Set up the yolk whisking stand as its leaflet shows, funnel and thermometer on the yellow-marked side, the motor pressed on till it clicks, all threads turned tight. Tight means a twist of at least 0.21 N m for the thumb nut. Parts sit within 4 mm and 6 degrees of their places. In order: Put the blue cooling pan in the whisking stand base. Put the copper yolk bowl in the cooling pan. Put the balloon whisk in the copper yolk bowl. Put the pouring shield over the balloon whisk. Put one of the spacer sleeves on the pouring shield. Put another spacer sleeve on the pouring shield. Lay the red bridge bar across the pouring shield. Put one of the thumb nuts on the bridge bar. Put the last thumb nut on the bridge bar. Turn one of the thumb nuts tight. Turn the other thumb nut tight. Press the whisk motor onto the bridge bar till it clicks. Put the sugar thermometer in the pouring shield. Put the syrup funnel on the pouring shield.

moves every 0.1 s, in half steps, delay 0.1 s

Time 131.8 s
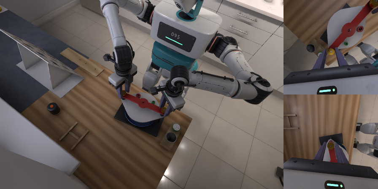C558 R491672360500600500565500576038e473585430 L541672337500600500458500591038e616614333

R500500500500392500500 L500500500500392500500
R500500500500382500500e482522501 L500502500500382500500e502486504
R500500500500382500500 L500500500500380500500
R500500500500382500500 L500498500500380500500
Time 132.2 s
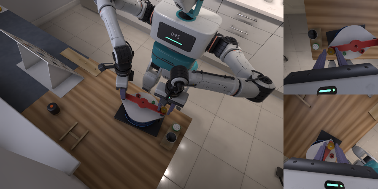C558 R491672360500600500493500600038e469590430 L542672337500600500406500534038e616612333

R498500500500380500500 L500500500500380500500e500484504
R500500500500380500500 L500500500500382500500
R500500500500382500500 L500500500500382500500e500482506
R500500500500382500500 L500500500500380500500
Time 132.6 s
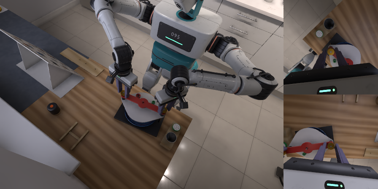C558 R491672360500600500417500556038e465595430 L541672338500600500415500448038e617608334

R500500500500380500500e490516500 L500500500500380500500
R500500500500380500500 L500500500500382500500
R500500500500382500500 L500500500500382500500e496480506
R500502500500382500500 L500500500500380500500
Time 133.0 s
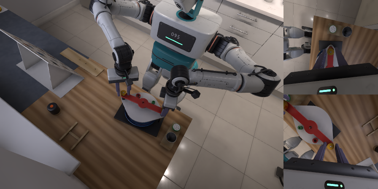C558 R491672360500600500404500471038e463600429 L542672338500600500487500401038e617605335

R500500500500380500500 L498500500500380500500
R500500500500380500500 L500500500500382500500e498480508
R500500500500382500500 L500500500500382500500
R500500500500382500500e498512498 L500498500500380500500e500478510
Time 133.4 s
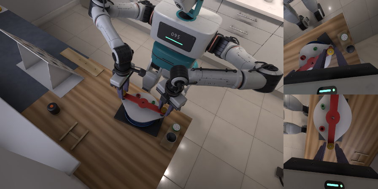C558 R491672360500600500463500407038e461604429 L541672337500600499570499428038e616601336

R500500500500380500500 L500500500502380500500
R500500500500380502500 L500500500500382502500e500478510
R500502500500382502500 L500500500500382500500
R502500500500382500500 L500500500500382500500e496476512
